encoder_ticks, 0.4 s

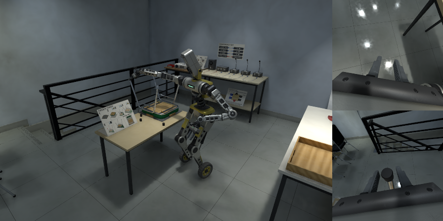R joints 78 85 -62 53 -128 53 33, 409 -836 1068, 42 -71 -56, -86 -51 0, 46. L joints -22 55 -19 128 -164 56 41, 329 268 721, 52 -7 -85, -14 -99 0, 34. Torso joints 373. Base. Camera 1430 1507 1720, -51 -76 -40, -83 56 0
2940,3011,1344,2649,588,2649,2419,46,1797,2671,1829,3506,185,2686,2515,34,373,0,0,2048

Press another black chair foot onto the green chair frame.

2946,3016,1350,2663,583,2663,2420,48,1796,2670,1829,3505,184,2685,2515,34,373,0,0,2048
